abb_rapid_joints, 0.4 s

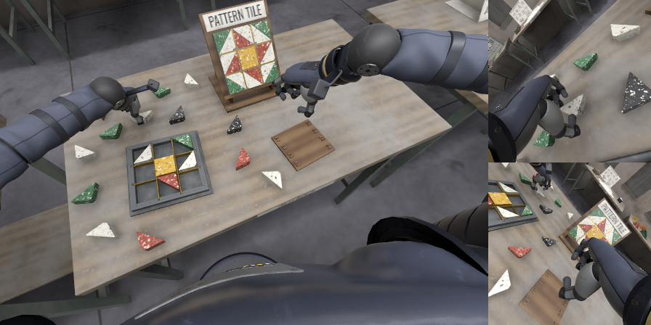R joints 88 72 -95 129 66 -53 34, 460 -220 191, 0 0 -100, 87 50 0, 24, tips 16 20 106, 17 74 107, 6 44 74, -10 40 66, -22 39 60. L joints 65 32 -82 73 38 -57 62, 678 195 32, 0 0 -100, -99 -12 0, 24, tips 16 -20 107, 16 -74 108, 6 -44 74, -10 -40 66, -21 -39 60. Torso joints 777. Base. Camera 113 -16 610, 47 -12 -88, -24 -97 0
T_ROB_R: MoveAbsJ [88.2,72.2,-94.6,128.7,65.7,-52.9,34.2], vmax, fine, tool0;
T_ROB_R: g_MoveTo 23.7;
T_ROB_R: Set_thumb [16.3,20.0,106.3];
T_ROB_R: Set_index [16.6,73.5,107.1];
T_ROB_R: Set_middle [6.1,43.8,74.3];
T_ROB_R: Set_ring [-9.8,40.2,66.2];
T_ROB_R: Set_little [-21.6,39.3,59.7];
T_ROB_L: MoveAbsJ [64.6,32.2,-82.1,73.5,38.0,-56.5,61.9], vmax, fine, tool0;
T_ROB_L: g_MoveTo 24.0;
T_ROB_L: Set_thumb [16.2,-19.8,106.5];
T_ROB_L: Set_index [16.4,-73.7,107.9];
T_ROB_L: Set_middle [6.2,-43.8,74.3];
T_ROB_L: Set_ring [-9.6,-40.5,65.8];
T_ROB_L: Set_little [-21.3,-39.1,59.7];
Set_torso [776.9];
Set_base [0.0,0.0,0.0];

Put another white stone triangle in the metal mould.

T_ROB_R: MoveAbsJ [88.1,72.2,-94.7,128.6,65.5,-52.8,34.1], vmax, fine, tool0;
T_ROB_R: g_MoveTo 23.6;
T_ROB_R: Set_thumb [16.4,19.9,106.3];
T_ROB_R: Set_index [16.6,73.7,107.2];
T_ROB_R: Set_middle [6.2,43.9,74.3];
T_ROB_R: Set_ring [-9.9,40.3,66.4];
T_ROB_R: Set_little [-20.5,39.4,59.8];
T_ROB_L: MoveAbsJ [64.1,31.5,-84.2,71.4,37.6,-53.9,63.1], vmax, fine, tool0;
T_ROB_L: g_MoveTo 19.3;
T_ROB_L: Set_thumb [16.2,-22.3,106.0];
T_ROB_L: Set_index [16.4,-71.2,107.4];
T_ROB_L: Set_middle [6.2,-43.8,74.4];
T_ROB_L: Set_ring [-9.7,-40.6,65.8];
T_ROB_L: Set_little [-20.9,-39.2,59.8];
Set_torso [777.9];
Set_base [-0.3,0.0,0.0];
